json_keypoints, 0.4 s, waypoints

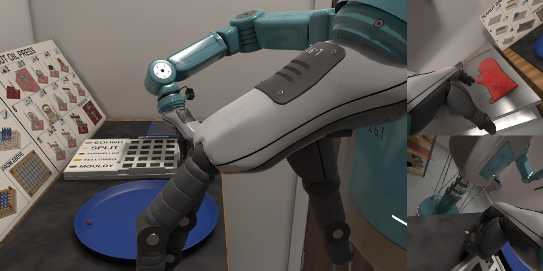R 375 -331 27, -2 5 -100, -43 90 6, 6, tips 18 31 106, 18 62 108, 7 43 74. L 446 244 237, 0 0 -100, -100 0 0, 96, tips 15 12 123, 21 -106 124, 4 -106 125. Base. Camera 517 422 391, -20 -92 -35, -98 21 0
{"right": {"points": [378.3, -337.1, 146.7, 381.1, -342.8, 26.2, 369.9, -319.1, 27.6], "thumb": [17.6, 31.5, 106.3], "index": [18.0, 62.0, 107.8], "middle": [6.5, 43.4, 73.9]}, "left": {"points": [445.9, 243.8, 356.8, 388.0, 243.6, 236.8, 504.0, 243.7, 236.8], "thumb": [15.2, 12.0, 123.1], "index": [21.2, -105.7, 124.2], "middle": [4.1, -106.2, 125.3]}, "base": [0.0, 0.0, 0.000]}

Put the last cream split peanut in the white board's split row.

{"right": {"points": [373.8, -339.3, 137.4, 376.0, -345.0, 17.0, 365.4, -323.5, 18.2], "thumb": [17.6, 33.5, 106.3], "index": [18.0, 59.7, 106.6], "middle": [5.5, 43.4, 73.8]}, "left": {"points": [446.0, 243.8, 356.8, 388.0, 243.7, 236.7, 504.0, 243.8, 236.8]}, "base": [-0.2, -0.2, 0.000]}
